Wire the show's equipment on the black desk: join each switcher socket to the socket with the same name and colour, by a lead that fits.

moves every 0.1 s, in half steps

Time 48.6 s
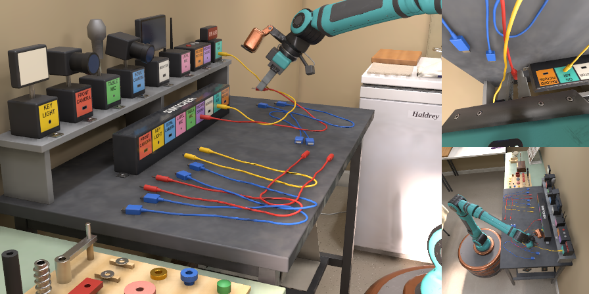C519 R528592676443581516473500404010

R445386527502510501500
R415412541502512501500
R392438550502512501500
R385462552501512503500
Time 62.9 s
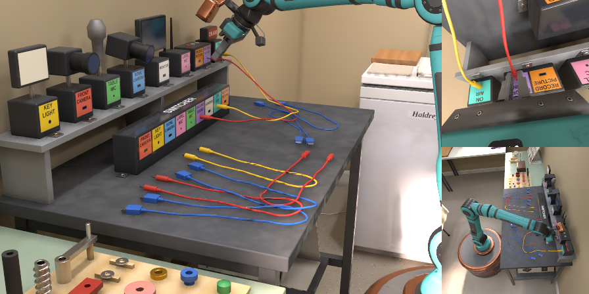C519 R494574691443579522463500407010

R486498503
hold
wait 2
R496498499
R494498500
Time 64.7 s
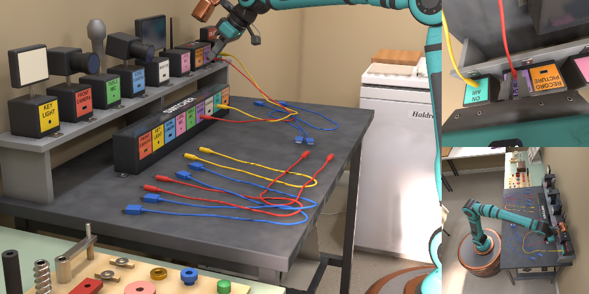C519 R491574692444580522464500407010

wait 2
R494500500
R501498496
R504498495
hold
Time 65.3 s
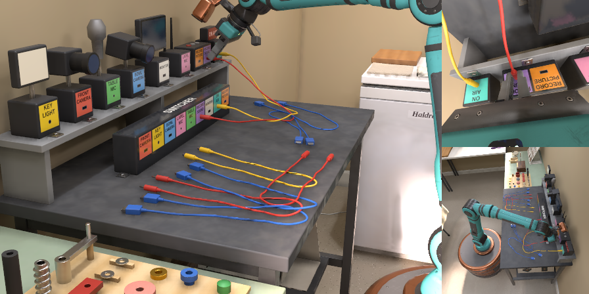C519 R491574692443579523463500407010

hold
hold
R503496497500500500500
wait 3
R503496497
hold
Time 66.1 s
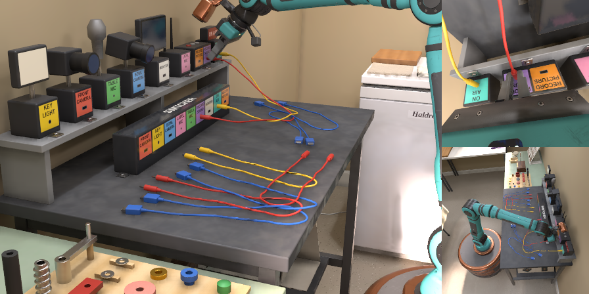C519 R491575692442578523463500407010

hold
R503496497
R503496497500500500511
hold
hold
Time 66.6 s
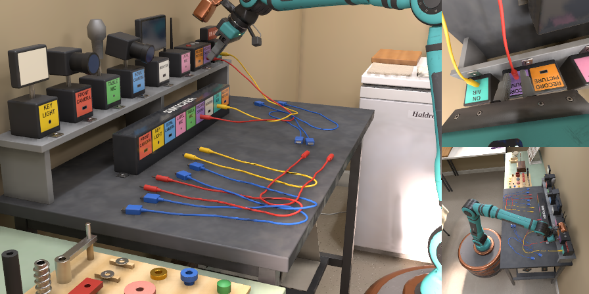C519 R491574692442578523463500407021

hold
R503494497
R511478493
R523460489500502500500
R546436485501506503500
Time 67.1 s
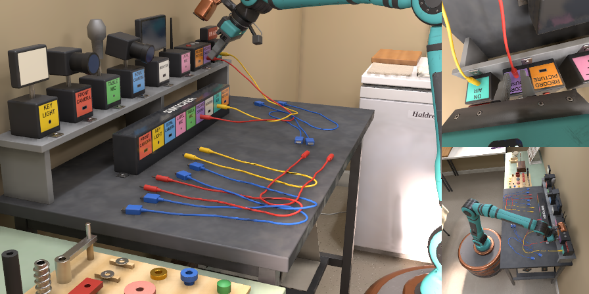C519 R493572692442579523463500407021

R569430485501510503517
R598452489502516505500
R615492495502520505500
R623536502502522505500
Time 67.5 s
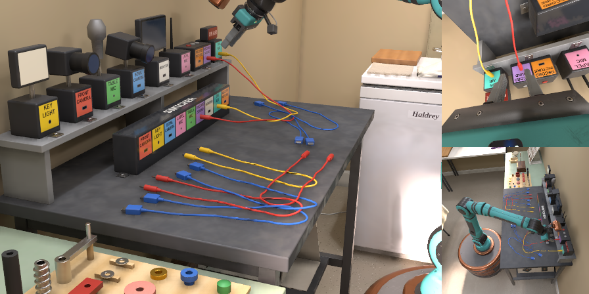C519 R505565690442577528456500410038

R623564507502522505500
R622578509504522506500
R622584511505522504500
R622584511505524504500
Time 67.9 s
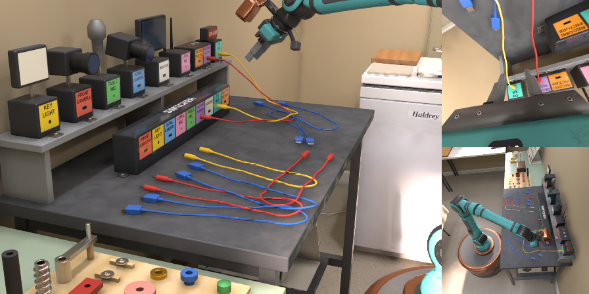C519 R525576692443574536446499416038

R618584509503522503500
R610584508503522503500
R593584507503518503500
R564576504
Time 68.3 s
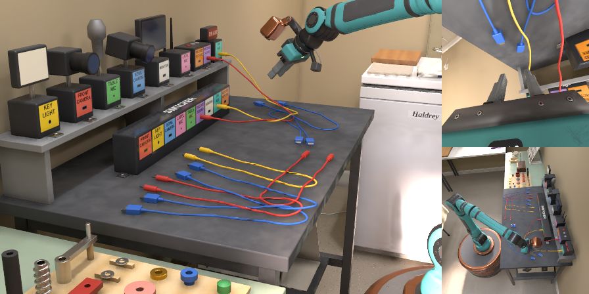C519 R542590694446572544436499423038

R538564501
R517540500
R507518498501502498500
hold
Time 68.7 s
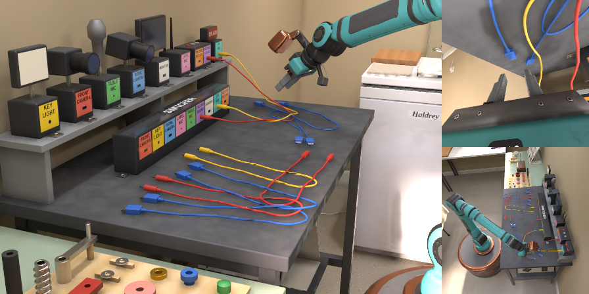C519 R547598694447572545434500424038

hold
hold
R501500498
R500514500500494500500
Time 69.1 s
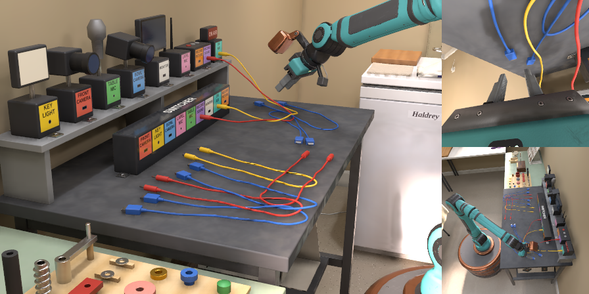C519 R547598694448572546434500425038

R499532502500486500500
R499548504500484500500
R500554504500486500500
R499550502500490500500
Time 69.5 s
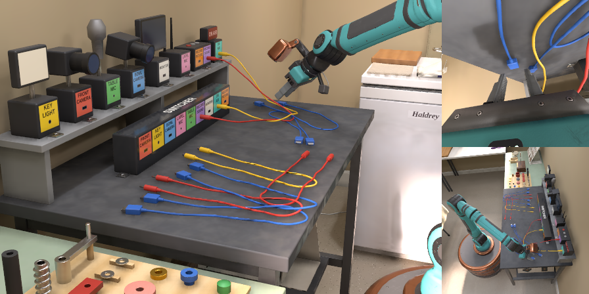C519 R547606695445572542440500420038

R501542498
R501526498
hold
hold
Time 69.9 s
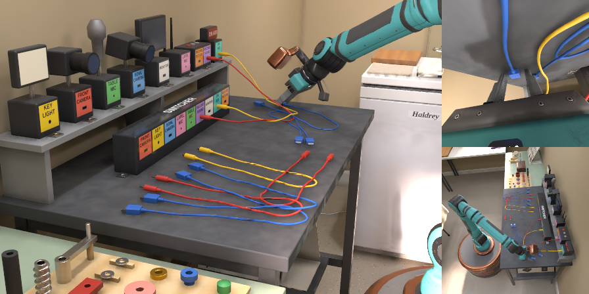C519 R547610695444572540442500419038

R501498496501500503462
hold
hold
R503498499500500500500
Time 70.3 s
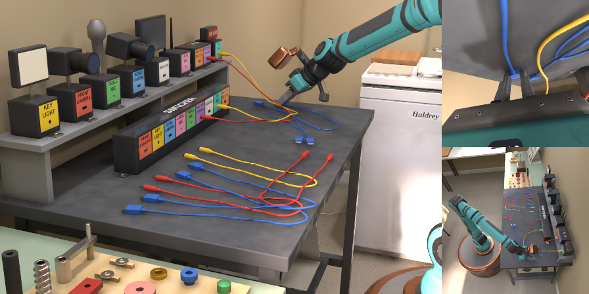C519 R547611695443571541442500419020

hold
hold
hold
R501480498
R501460498
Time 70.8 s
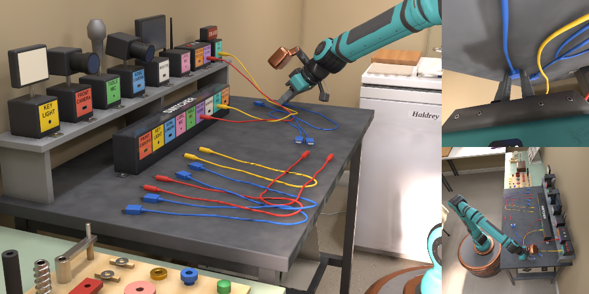C519 R547610695443572540442500419020

R500428496500498500500
R496404492500496500500
R491388484500492500500
R481382470502490501500
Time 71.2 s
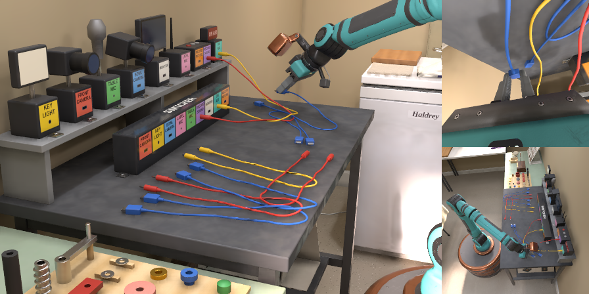C519 R546598694443572539443500418020

R467390450502488501500
R455402432502486501500
R441424412501484503500
R433444399499482502500
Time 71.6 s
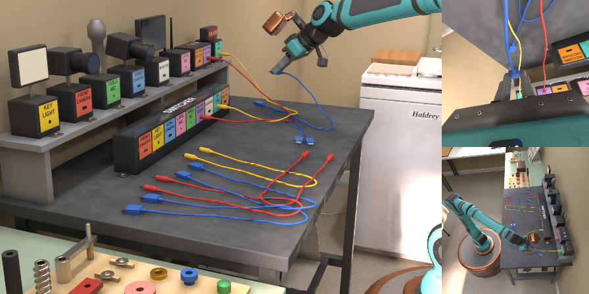C519 R540582685440572536449500414020

R425468391499482502500
R422486388499482502500
R420508392499484502500
R421526401499486502500
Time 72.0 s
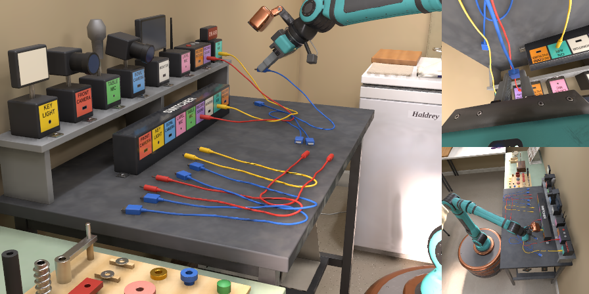C519 R527579668437571530457500410020

R425548419499488502500
R431568438499490502500
R443584464499492502500
R455588483
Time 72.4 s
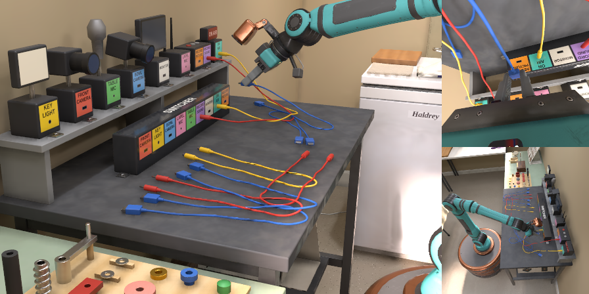C519 R516588658434571527462500407020

R470580495
R480564501
R491538501
R496518500
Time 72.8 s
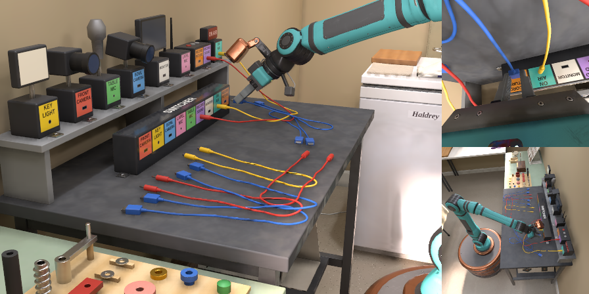C519 R511600657434571526463500407020

hold
hold
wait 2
R500496500
R497496501
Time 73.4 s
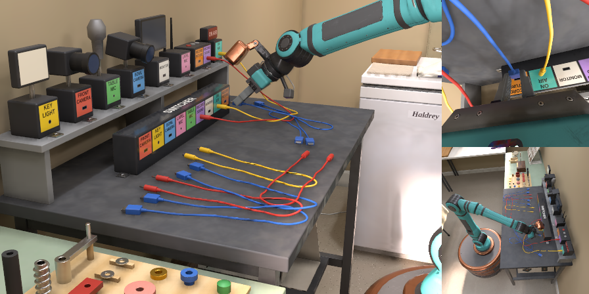C519 R511600658434571526463500407020

R492496504501500498500
R490498505
R490498505
R490498505
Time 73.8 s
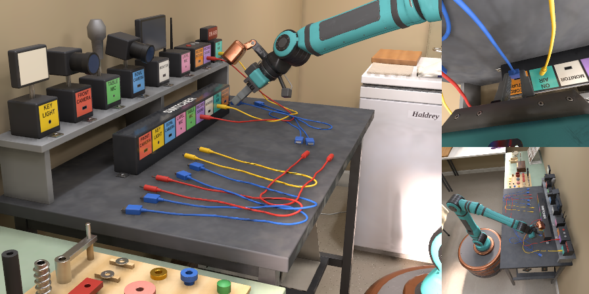C519 R509600658435571526463500407020

R490496503
R490496503
R490498503
R490498503
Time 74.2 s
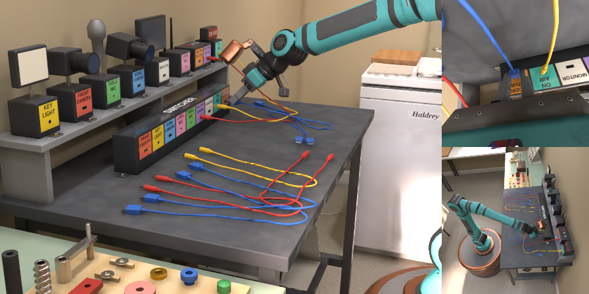C519 R508600659435571526463500407020

R490498503
R490498503
R492498504
R490498503
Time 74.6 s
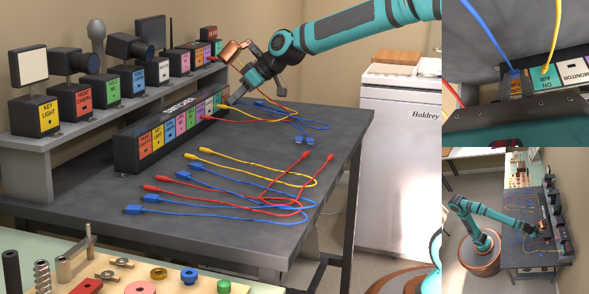C519 R507600660435571526463500407020

R490498503
R488500504
R487500506
R485500505
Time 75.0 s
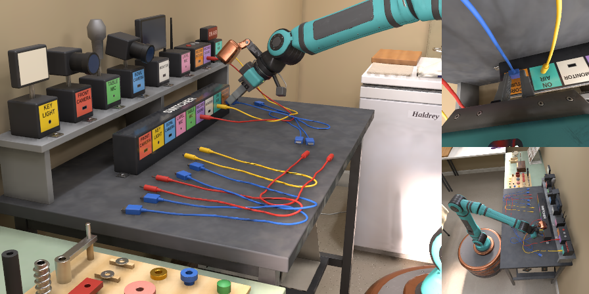C519 R506600660435572525463500407020

R485500505
R485500505503500503500
hold
hold
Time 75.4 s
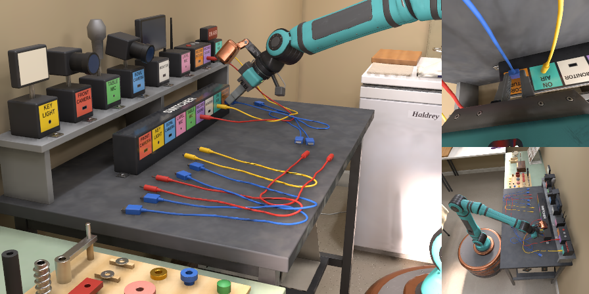C519 R505600660435572526464500407020

hold
hold
R500498500
R503498497
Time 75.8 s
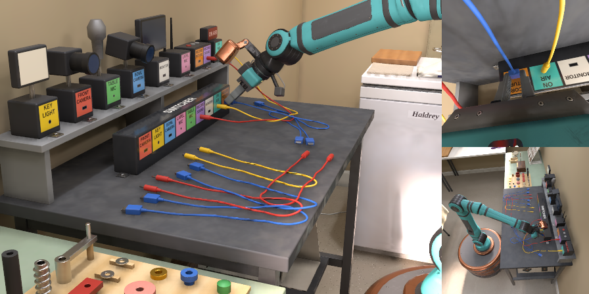C519 R505600660435572526464500407020

R505498498
hold
hold
R503496499
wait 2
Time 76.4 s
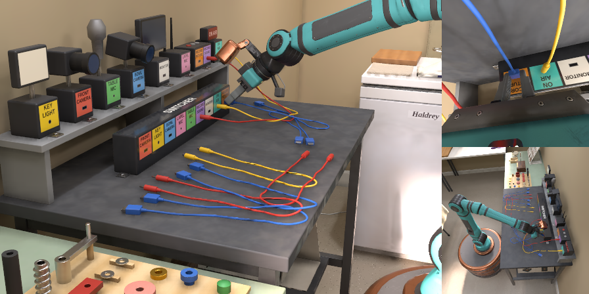C519 R505600660434571526464501407020

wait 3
R503498499
hold
R503498499500500500510
hold
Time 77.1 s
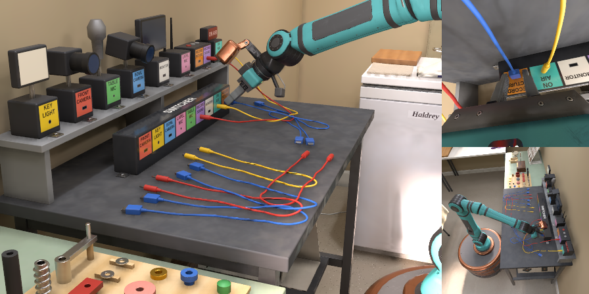C519 R505600660434571526464500407030

hold
R508486496500502500500
R517470494
R532446493500508500500
R550424497500512500503
